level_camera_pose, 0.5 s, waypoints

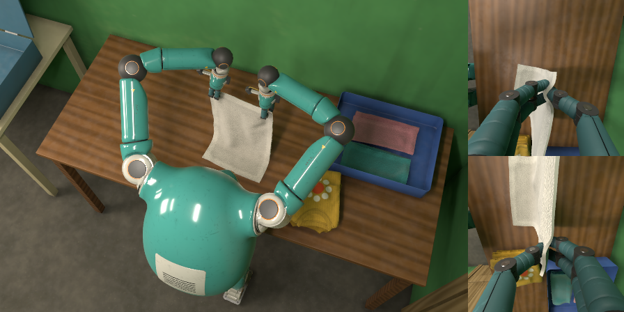R 73 1477 935, 1 100 2, 34 -2 94, 0, tips 0 -6 145, 12 5 147, -12 4 147. L -119 1460 1018, -16 98 7, 34 -1 94, 0, tips 0 8 146, 12 -3 147, -12 -4 147. Base. Camera 1775, -3 89 46, 100 3 0
R518869484501600502534498594000t500500500i500500500m500500500 L470865504484598507534499594000t500500500i500500500m500500500 B500500500

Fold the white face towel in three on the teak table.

R524886500500600500534500594001t500524485i500481489m500480489 L476882521483598506533500594000t500474485i500520489m500521489
